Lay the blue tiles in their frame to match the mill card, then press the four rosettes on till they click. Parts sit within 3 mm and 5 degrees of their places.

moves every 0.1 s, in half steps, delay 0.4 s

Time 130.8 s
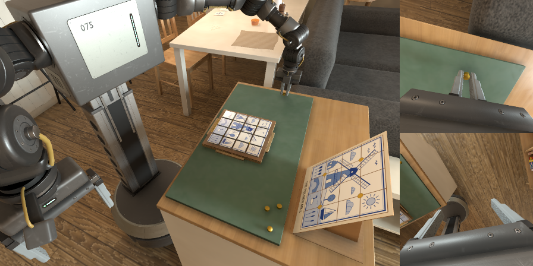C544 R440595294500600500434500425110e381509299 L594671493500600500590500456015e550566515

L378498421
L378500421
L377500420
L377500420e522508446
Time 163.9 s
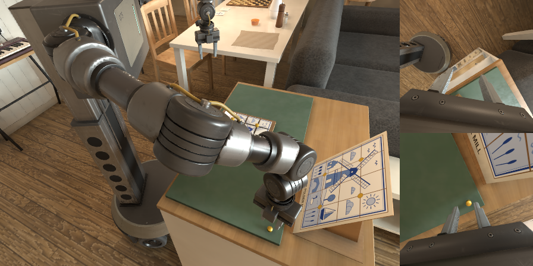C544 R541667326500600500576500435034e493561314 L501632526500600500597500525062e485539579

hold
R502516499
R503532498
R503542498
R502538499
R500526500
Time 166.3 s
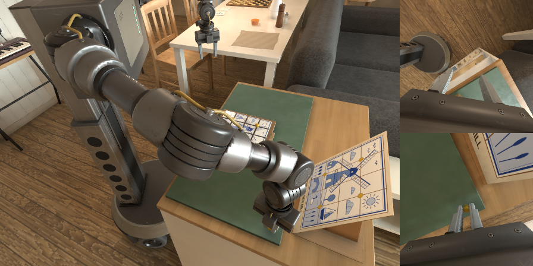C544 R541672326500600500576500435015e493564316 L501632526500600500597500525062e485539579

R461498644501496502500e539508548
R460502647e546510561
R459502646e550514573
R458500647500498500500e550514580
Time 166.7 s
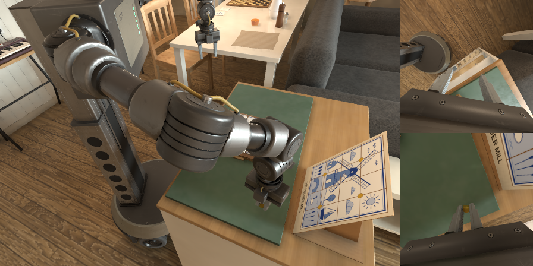C544 R536665342501600500576499435015e494559316 L501632526500600500597500525062e485539579

R459498646e551514592
R458500647500496500500e550518603
R459500646e546520615
R460500643501496502500e540518620
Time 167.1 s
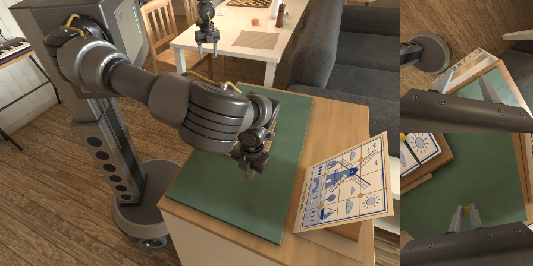C544 R529665369500600500577500437015e502561327 L501632526500600500597500525062e485539579

R464498629
R469494608
R476494581
R484494555
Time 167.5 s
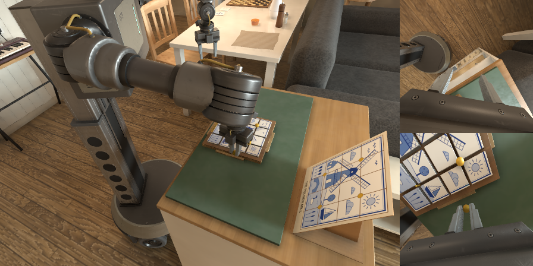C544 R521665397500600500579499438015e512564346 L501632526500600500597500525062e485539579

R491498532
R496498515
hold
hold
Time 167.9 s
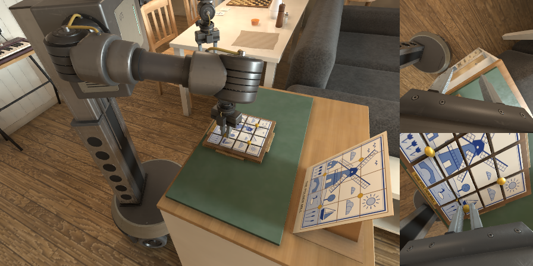C544 R515664418500600500579500439015e516567365 L501632526500600500597500525062e485539579

R500500500
hold
hold
R500510500500498500500
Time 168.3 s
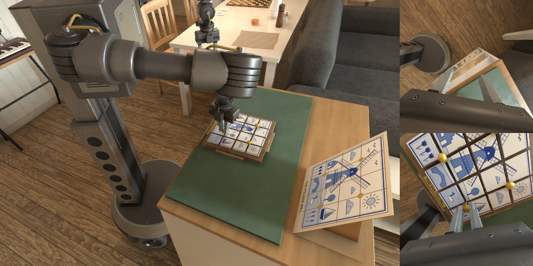C544 R513664423500600500579500439015e517567369 L501632526500600500597500525062e485539579

R500520500
R500526500
R500522500499500498500
R500518500
R500512500
R498508501
R500508500
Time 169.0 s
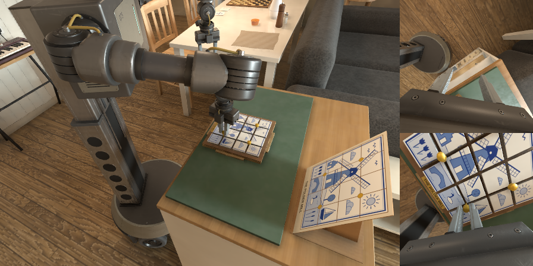C544 R513667423499600500580500440015e516569369 L501632526500600500597500525062e485539579

R500508500
hold
hold
R500500500500500500510
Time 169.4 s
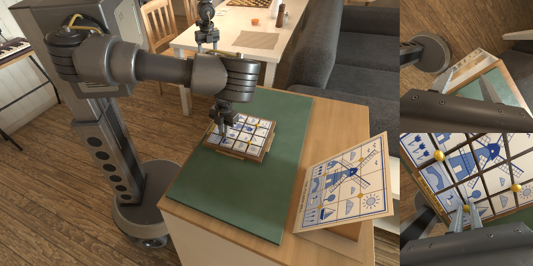C544 R513669423500600499580499440015e516571370 L501632526500600500597500525062e485539579

R500502500500500500509
hold
hold
R500496500
R500486500
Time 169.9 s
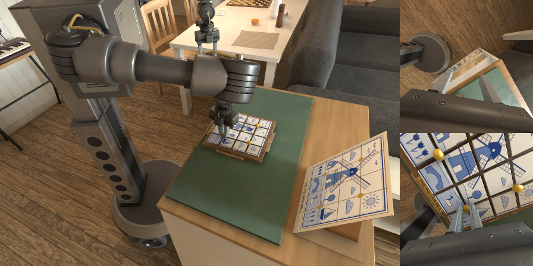C544 R513670423500600499580500440015e516572370 L501632526500600500597500525062e485539579

R500476500e504476499
R500478500
R499486498
hold
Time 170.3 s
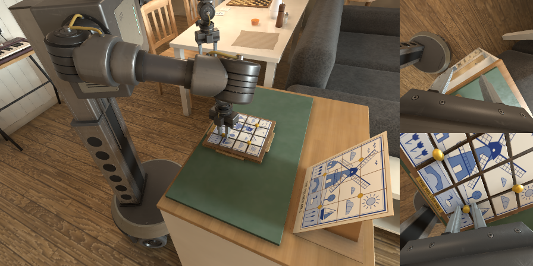C544 R513670423500600499580500440024e516572370 L501632526500600500597500525062e485539579

hold
R500500500
R500500500500500500476
hold
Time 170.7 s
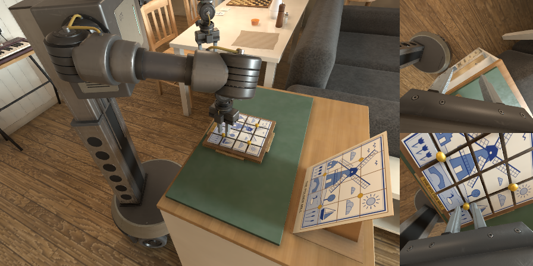C544 R513667423500600499580499440024e516568370 L501632526500600500597500525062e485539579

hold
hold
hold
hold
R500504500
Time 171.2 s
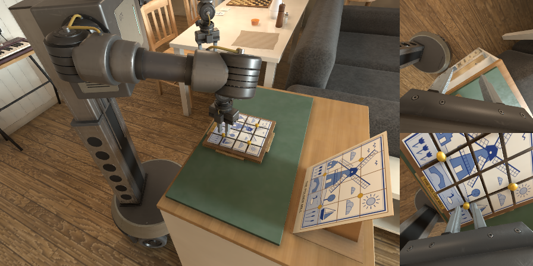C544 R513666423500600499580500440022e517568370 L501632526500600500597500525062e485539579

R500514500
R500522500
R500524500
R500528500
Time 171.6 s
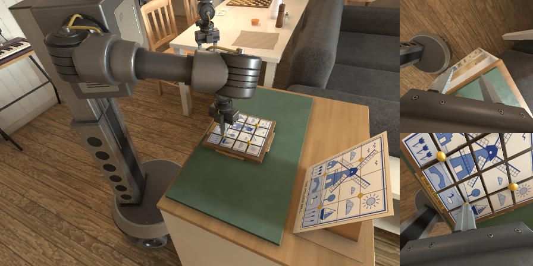C544 R513666423500600499580500440000e517568370 L501632526500600500597500525062e485539579

R500532500
R500536500
hold
hold
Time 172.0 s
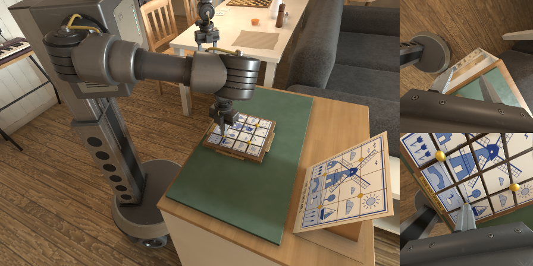C544 R513668423501600499580499440000e516570370 L501631526501600500597499525062e485539579

R504504499500500500510
R504504499500500500505
hold
R503504500
hold
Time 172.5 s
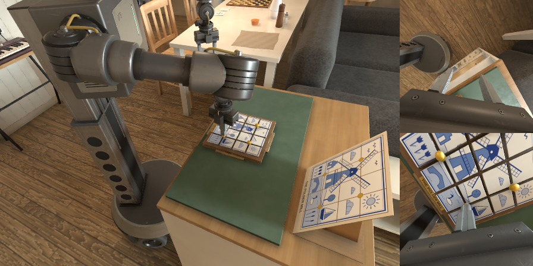C544 R513668423501600499580499440000e516570370 L500632526501600500597499525062e485540579

R501502502500500500540
R502490499500500500540
R500472497500500500540
R495446486500500500540
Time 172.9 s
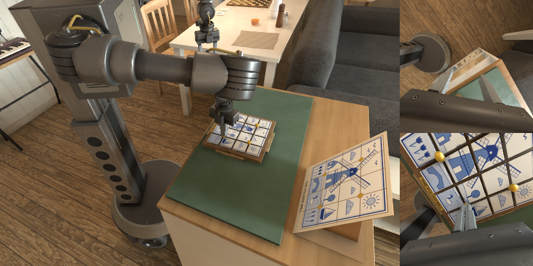C544 R514668423501600499580499440000e516570370 L501631526500600500597500525062e485539579

R486424475500500500540
R481408462500500500540e500424457
R476402451500500500538e497398452
R473408448e491400452 L500502500
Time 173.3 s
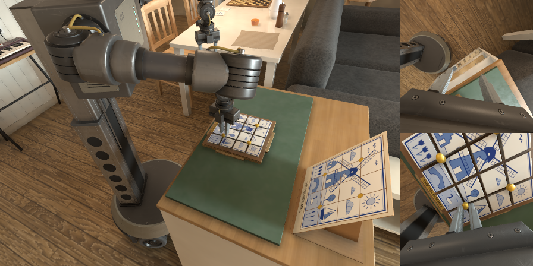C544 R514665422501600499580499440021e517568370 L501632526500600500597500525062e485539580

R473422450e487418450
R478444461
R487462472
R494482485
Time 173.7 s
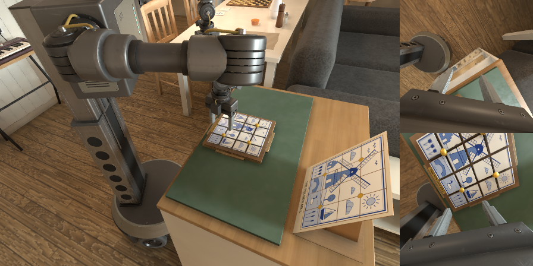C544 R510648415501600499580499440078e517555363 L501632526500600500597500525062e485539580

R497492492
R499498498 L500500500
hold
hold
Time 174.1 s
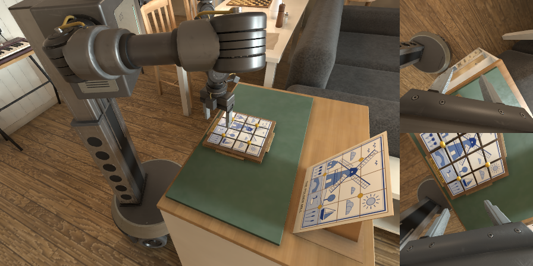C544 R507638408501600499580499440080e514543355 L501632526500600500597500525062e485540580

hold
hold
hold
hold
